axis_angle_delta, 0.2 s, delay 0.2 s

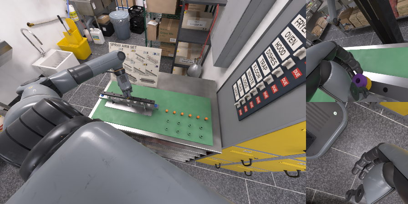R 14 -338 701, -78 0 -62, 62 1 -78, 32, tips 17 23 124, 26 71 125, 6 71 124, -15 71 121. L 396 407 1034, 1 -1 -100, 49 87 0, 25, tips 18 -24 123, 25 -65 125, 6 -66 125, -14 -43 56. Base. Head 31 57. Camera 110 35 1619, 46 27 -84, 51 -86 0

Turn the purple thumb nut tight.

right position: 0.1 0.0 0.0; gripper: 3.1; thumb: 0.0 0.0 0.0; index: 0.0 0.0 -0.1; middle: 0.0 -0.1 0.0; ring: 0.0 0.0 0.0
left position: 0.0 -0.1 -0.1; rotation: -0.02 0.00 1.00 44.9; gripper: 3.7; thumb: -0.1 0.3 0.0; index: 0.1 -0.9 0.0; middle: 0.0 -0.7 -0.1; ring: 0.0 0.3 0.7
